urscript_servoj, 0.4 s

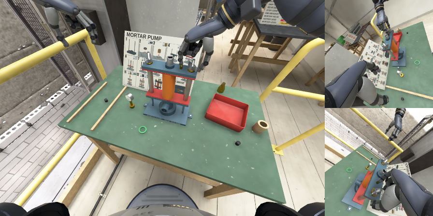R joints 112 45 -87 99 116 -68 -12, 500 -100 1043, 0 1 -100, 37 93 1, 34, tips 15 15 124, 14 85 125, 6 44 74, -10 40 66, -21 39 60. L joints 112 50 -83 70 122 -90 -41, 561 280 1093, 0 0 -100, -34 94 0, 70, tips 15 -4 125, 24 -89 125, 7 -89 125, -10 -40 66, -21 -39 59. Torso joints 556. Base. Camera 126 1 1262, 64 0 -77, 0 -100 0
servoj([1.9567, 0.7880, -1.5250, 1.7338, 2.0307, -1.1940, -0.2083]) # right
rq_move(164) # right
set_thumb([0.015, 0.015, 0.124]) # right
set_index([0.014, 0.085, 0.125]) # right
set_middle([0.006, 0.044, 0.074]) # right
set_ring([-0.010, 0.040, 0.066]) # right
set_little([-0.021, 0.039, 0.060]) # right
servoj([1.9582, 0.8796, -1.4497, 1.2229, 2.1372, -1.5785, -0.7241]) # left
rq_move(69) # left
set_thumb([0.015, -0.004, 0.125]) # left
set_index([0.024, -0.089, 0.125]) # left
set_middle([0.007, -0.089, 0.125]) # left
set_ring([-0.010, -0.040, 0.066]) # left
set_little([-0.021, -0.039, 0.059]) # left
set_torso([0.556])
set_base([0.000, 0.000, 0.0000])

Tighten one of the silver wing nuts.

servoj([2.0725, 0.8058, -1.6401, 1.8671, 1.8172, -1.1246, 0.2953]) # right
rq_move(195) # right
set_thumb([0.016, 0.023, 0.123]) # right
set_index([0.015, 0.077, 0.125]) # right
set_little([-0.021, 0.039, 0.059]) # right
servoj([1.9599, 0.8790, -1.4492, 1.2211, 2.1376, -1.5806, -0.7239]) # left
set_thumb([0.015, -0.005, 0.125]) # left
set_index([0.024, -0.090, 0.125]) # left
set_middle([0.007, -0.090, 0.125]) # left
set_little([-0.022, -0.040, 0.059]) # left
set_torso([0.555])
set_base([0.000, 0.000, 0.0001])
